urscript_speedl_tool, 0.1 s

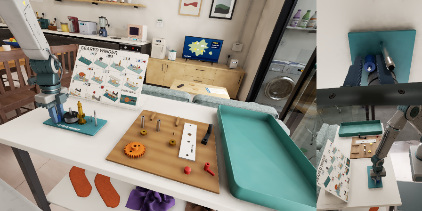R -384 380 547, 0 100 0, 19 0 98, 24. Camera 406, 4 46 89, 100 -10 0

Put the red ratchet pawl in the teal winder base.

speedl(in_tool([0.000, 0.000, -0.120, 0.00, 0.00, 0.00]), a=5)
rq_move(199)
